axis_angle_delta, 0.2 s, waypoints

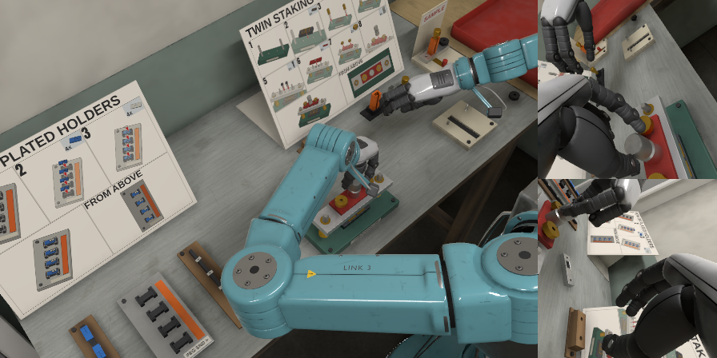R 477 -89 172, 51 18 -84, 32 87 38, 33, tips 15 23 124, 24 71 125, 6 71 125. L 413 89 140, 0 0 -100, -27 96 0, 10, tips 2 -28 125, 28 -61 126, 7 -45 69. Base. Camera 29 614 1006, 46 -37 -81, -64 -77 -2

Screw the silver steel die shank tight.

right position: 0.0 0.0 0.0; thumb: 0.0 0.0 0.0; index: 0.1 0.0 0.0; middle: -0.1 0.1 0.0
left position: 0.0 0.0 0.0; gripper: 1.8; thumb: 1.3 0.6 0.0; index: -1.3 -0.5 0.0; middle: 0.0 0.0 -0.1
base: 0.0 0.0 0.0
